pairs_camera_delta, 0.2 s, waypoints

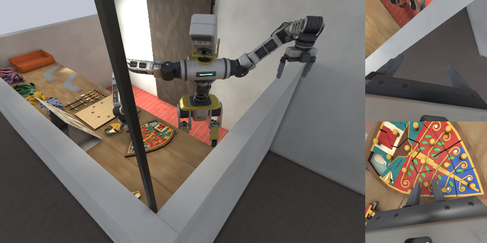R -298 79 1292, 39 68 63, 7 66 -75, 28. L 494 -212 875, 1 75 66, 100 -6 5, 110. Base. Camera 960, -1 -75 -66

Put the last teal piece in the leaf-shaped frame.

R: position x=+0 y=+11 z=-43 rotation rx=-0.7 ry=-5.5 rz=-0.4 | L: position x=+0 y=+1 z=-1
